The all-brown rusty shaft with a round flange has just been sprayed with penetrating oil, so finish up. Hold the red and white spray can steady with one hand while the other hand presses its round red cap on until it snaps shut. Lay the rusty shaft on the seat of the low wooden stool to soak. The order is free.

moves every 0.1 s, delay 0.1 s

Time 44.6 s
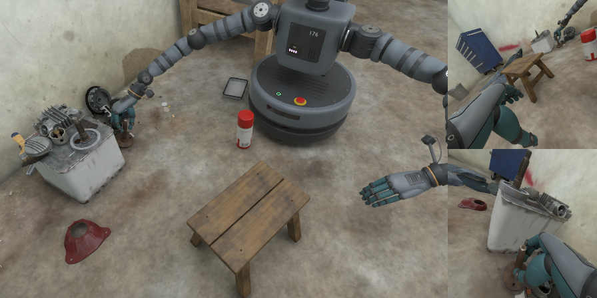C549 R399717465493595471415478451019t515526624i524560625m506560625r490540566l478539560e474651524 L617692371468594507593530520084t515503625i522404626m504403626r488403621l472404607e663630428

Rt501514497i499495498m500495497r500500498l501500498
Rt502522493i498491496m499492495r500500497
Rt502518495l501501497
Ri498490497m500490496r500500497
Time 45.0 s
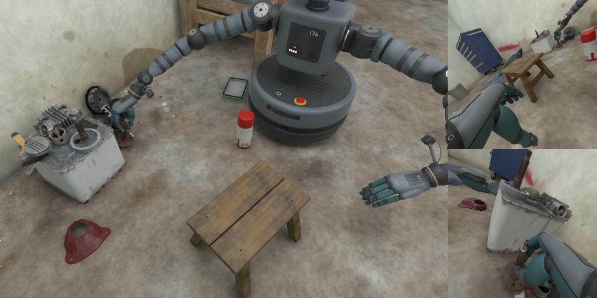C549 R399717465493595471416479451012t515531623i524558625m506558625r490540564l479539558e474652524 L617692371468594507593530520084t515503625i522404626m504403626r488403621l472404607e663630428

Rm500490496r500500497l501500498
Rt501513496i499492497m500492496r500500497l500500498
Rm499492496r500500497l500500498
Rl500500498
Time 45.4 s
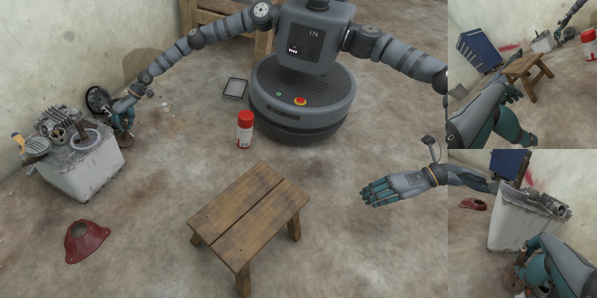C549 R399717465493595471416479451011t515531624i524558625m506558625r490540560l479540554e474651524 L617692371468594507593530520084t515503625i522404626m504403626r488403621l472404607e663630428

Rr500501497l500501498
R501498500500500499500
R501496500499500496500
R501493500497500493500t502513496r499501498l500501498
R502488501496500491500t503516495i498491497m500491496
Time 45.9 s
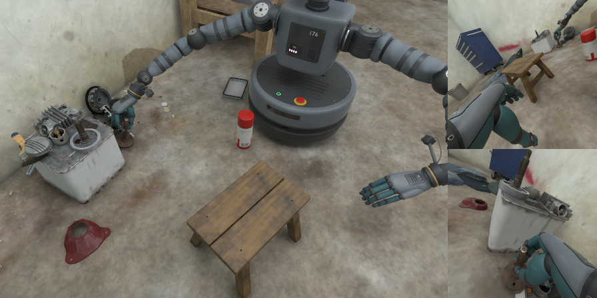C549 R399717465497595470415482451011t514531624i524558625m505558625r490541557l479541553e474651523 L617692371468594507593530520084t515503625i522404626m504403626r488403621l472404607e663630428

R505482502496499490500t503518494i498490497m500491496
R510478503496499490500t503521493i497489496m500491496r500502499
R515472505496499491500
R521471506497497493500t503522492i497487495m500489495
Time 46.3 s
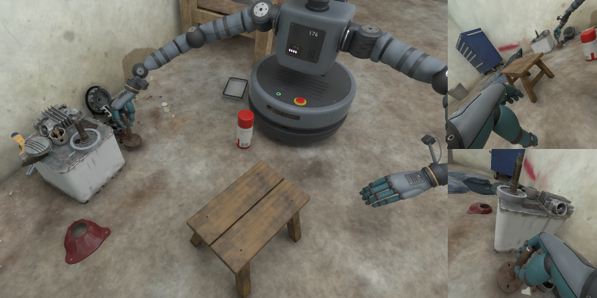C549 R403710466512593465413492450011t514531624i523558625m505557624r490542556l478542551e472647529 L617692371468594507593530520084t515503625i522404626m504403626r488403621l472404607e663630428

R527469507498496495500e499473536
R532468507500495497500
R535467507500495498500
R536467506499495499500
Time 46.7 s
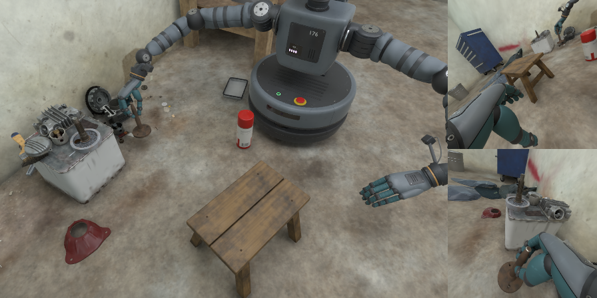C549 R416697469520591465416497445011t514531624i523557625m506557625r490543556l478542551e473634545 L617692371468594507593530520084t515503625i522404626m504403626r488403621l472404607e663630428

R535468502499494500500
R534470496500494500500
R532473488500494499500
R530475480500494499500
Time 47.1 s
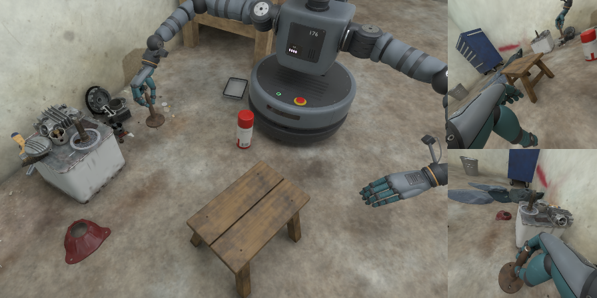C549 R432685469523591466421497439011t514531624i523557625m506557625r490543556l478542551e477627554 L617692371468594507593530520084t515503625i522404626m504403626r488403621l472404607e663630428

R528479472500494500500
R527482466499495500500
R527484463499495499500
R527484462500494499500
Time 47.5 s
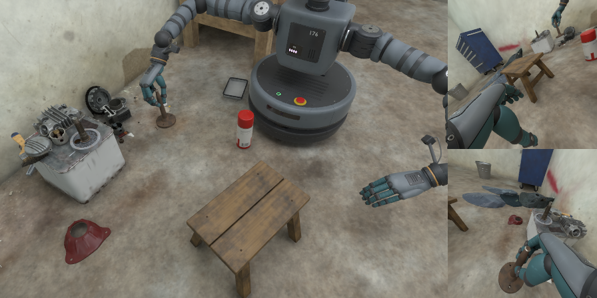C549 R444677456526591468426498433011t514531624i523557625m506557625r490543556l478542551e474630549 L617692371468594507593530520084t515503625i522404626m504403626r488403621l472404607e663630428

R527484462500494499500
R527484462499495500500
R527484462499495500500e493508468
R526484462500495499500e494505464
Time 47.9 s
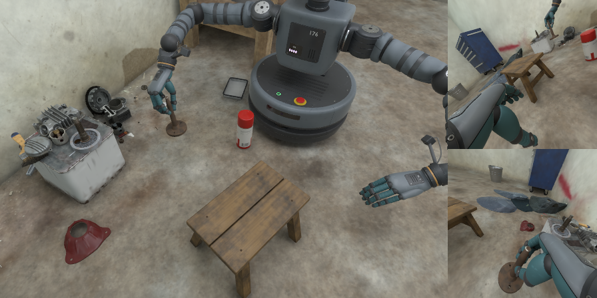C549 R457671439529591471432498426011t514531624i523557625m506557625r490543556l478542551e471635536 L617692371468594507593530520084t515503625i522404626m504403626r488403621l472404607e663630428

R526484463500495499500
R527485463499495500500
R527485462499494500500
R526484462500494500500
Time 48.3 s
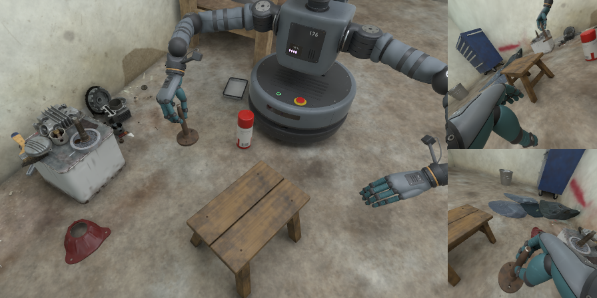C549 R469666422532591473438499421011t514531624i523557625m506557625r490543556l478542551e470637518 L617692371468594507593530520084t515503625i522404626m504403626r488403621l472404607e664630428

R526484463500495500500
R526485463500495499500t505523492m500490496
R526486463499495499500
R526488463499495500500
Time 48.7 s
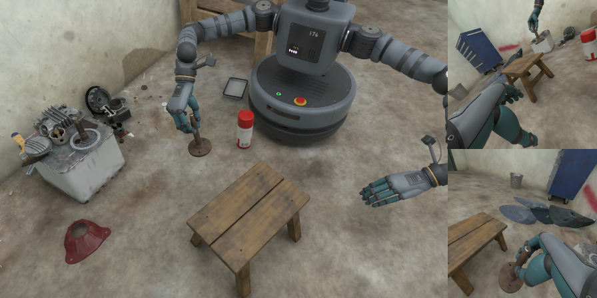C549 R481660405535591477445500416011t514531624i523557625m506557625r490543556l478542551e474636500 L617692371468594507593530520084t515503625i522404626m504403626r488403621l472404607e664630428

R525491463500495500500e517491462
R525493463500495500500
R524495463499495500500
R523498464499495499500
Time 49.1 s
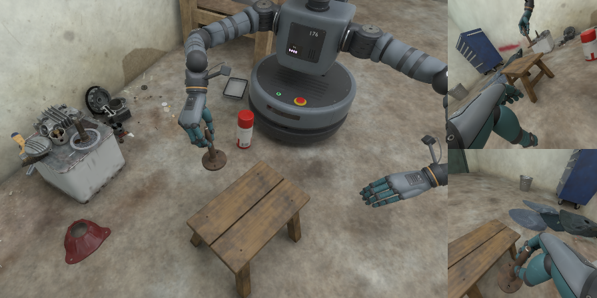C549 R492657389536591480452500412011t515531624i523557625m507557625r490543556l478542551e483632483 L617692371468594507593530521084t515503625i522404626m504403626r488403621l472404607e664630428

R521499465499495499500
R520499467499495500500
R518499472499496500500
R514499478
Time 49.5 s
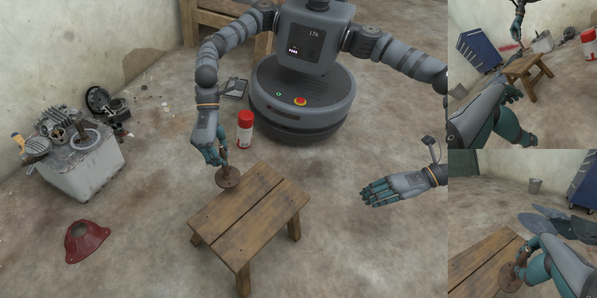C549 R502658373538591483460500408011t515531624i523557625m507557625r490543556l478542551e498629468 L617692371468594507593530520084t515503625i522404626m504403626r488403621l472404607e664630428

R509499485499499500500
R506498492500498500500
R503498497
hold
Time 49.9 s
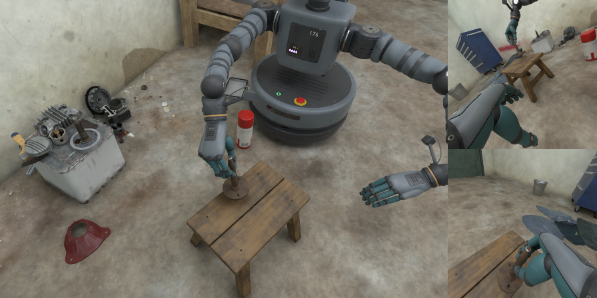C549 R506658367539591484462500407011t515531624i523557625m507557625r490543556l478542551e508625462 L617692371468594507593530520084t515503625i522404626m504403626r488403621l472404607e664630428

hold
hold
hold
R499501503
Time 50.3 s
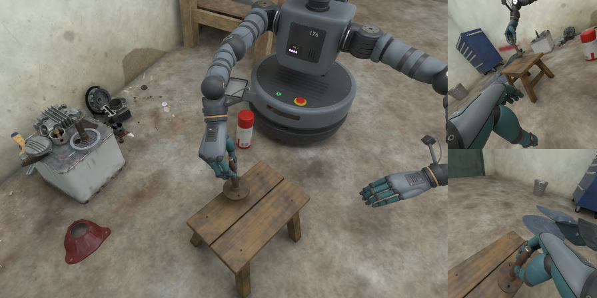C549 R506658367539591484462500407011t515531624i523557625m507557625r490543556l478542551e508625462 L617692371468594507593530520084t515503625i522404626m504403626r488403621l472404607e664630428

R499505504
R498511504500501499500
R497514504
R498514504
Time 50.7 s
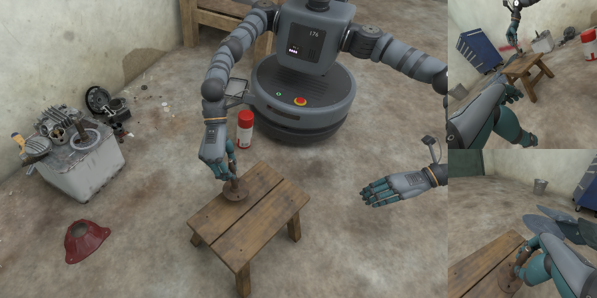C549 R505663368539591484461500408011t515531624i523557625m507557625r490543556l478542551e505629464 L617692371468594507593530521084t515503625i522404626m504403626r488403621l472404607e664630428

R498510503
R499507503
R499507503
R501506501501499503500
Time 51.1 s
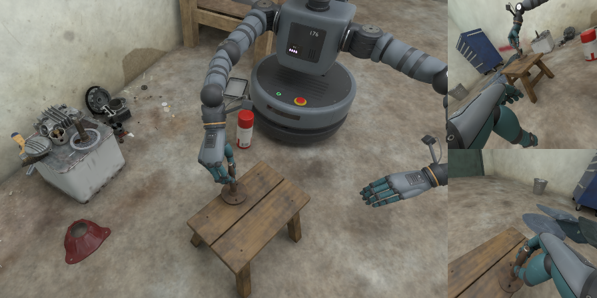C549 R506665368540590483462499408011t516531624i523557625m507556625r490543556l478542551e504631465 L617692371468594507593530521084t515503625i522404626m504403626r488403621l472404607e664630428

R504504500501498506500 L500499501
R508501498501496511500
R513498496500495515500
R517497495500494516500
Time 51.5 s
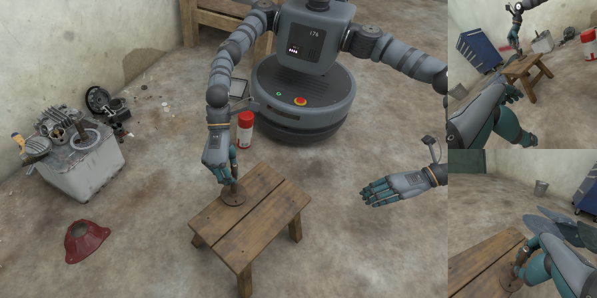C549 R508666367528595485466495406011t516531624i523557625m507556625r490543556l478542551e506630463 L617692371468594507593530520084t515503625i522404626m504403626r488403621l472404607e664630428

R520496495500493516500
R521498496500493517500e511491494 L500499500
R521500497500493517500e511493496
R520502499500493517500e511496494
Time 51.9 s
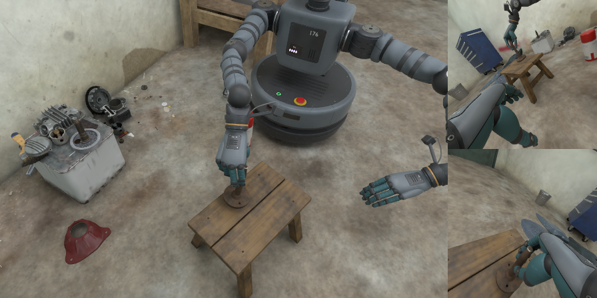C549 R514665364504599486478487403010t515531624i523557625m507556625r490543556l478542551e511627461 L617692371468594507593530521084t515503625i522404626m504403626r488403621l472404607e663630428

R522505500500493516500e510499496
R524509501500493516500t502522492m499489495e510502496
R526513501501494515500e515504495
R528521503501495513500
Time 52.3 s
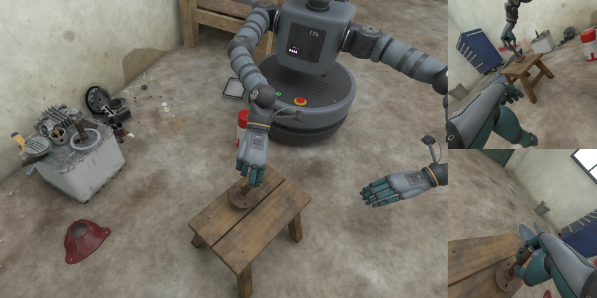C549 R523664364481597484492482402010t515531624i523557625m507557625r490543556l478542551e515625459 L617692371468594507593530520084t515503625i522404626m504403626r488403621l472404607e663630428

R528528505501495512500
R523534506502496512500
R516537507502497512500 L500499501
R509534507501497510500t502523492i498488496m499489495 L500499501
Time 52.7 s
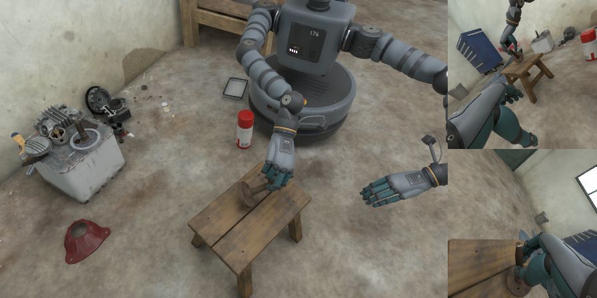C549 R535673365464592482503482402012t516530624i523557625m507556625r490543556l478542551e521630457 L617692371468594507593530521084t515503625i522404626m504403626r488403621l472404607e664630428

R510524506500497508500e508519499
R507516505500498506500t501525491i498489496m499491496e507519500
R504511504501499504500 L500499500
hold
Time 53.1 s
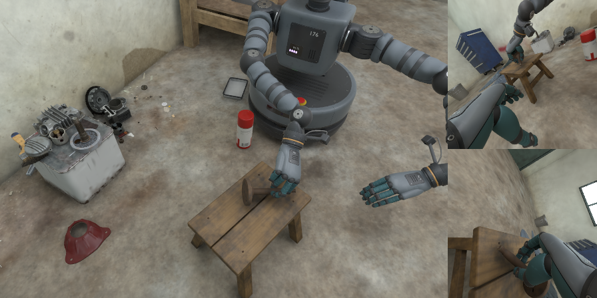C549 R539682367454587480510483402012t515529625i523557626m507556624r490543556l478542551e524636458 L617692371468594507593530520084t515503625i522404626m504403626r488403621l472404607e664630428

R500501501500500500500t503526491
hold
hold
R500497501
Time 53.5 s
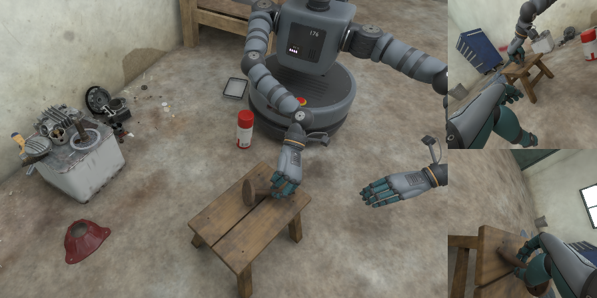C549 R539683367453586480510483402012t514529624i523557626m507557624r490543556l478542551e524636458 L617692371468594507593530520084t515503625i522404626m504403626r488403621l472404607e663630428

R500497501500500500500
hold
hold
R500501501t504524492i499491496m499491497
